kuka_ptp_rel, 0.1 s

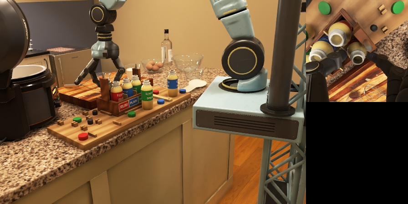R joints -3 18 -1 119 2 41 -29, 611 29 155, 4 2 -100, 87 49 5, 44, tips 0 -35 176, 30 122 160, 0 33 178, -30 121 160. Torso joints 551. Camera -44 982 470, 40 -85 -34, -91 -41 -5

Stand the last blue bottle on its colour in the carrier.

GRIP(44.1)
SET_ring({ring_x 0.0, ring_y 1.2, ring_z -1.2})
